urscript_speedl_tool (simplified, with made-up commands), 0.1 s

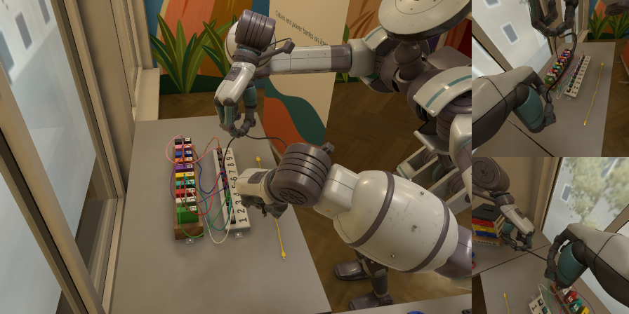R 13 495 723, 15 96 -23, -69 -6 -72, 0, tips 26 49 134, 30 65 136, 9 56 78. L 66 602 578, 18 97 19, 81 -4 -58, 0, tips 24 -46 133, 28 -68 135, 9 -56 79. Base. Camera 880, 0 61 79, 100 0 0

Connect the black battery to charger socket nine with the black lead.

right: speedl(in_tool([-0.067, -0.047, 0.032, -0.12, 0.24, 0.56]), a=5)
right: rq_move(255)
right: set_thumb([0.000, 0.000, 0.000])
right: set_index([0.000, 0.000, 0.000])
right: set_middle([0.000, 0.000, 0.000])
left: speedl(in_tool([-0.004, 0.018, -0.141, 0.10, -0.15, -0.44]), a=5)
left: rq_move(254)
left: set_thumb([0.000, 0.000, 0.000])
left: set_index([0.000, 0.000, 0.000])
left: set_middle([0.000, 0.000, 0.000])
set_base([0.000, 0.000, 0.00])
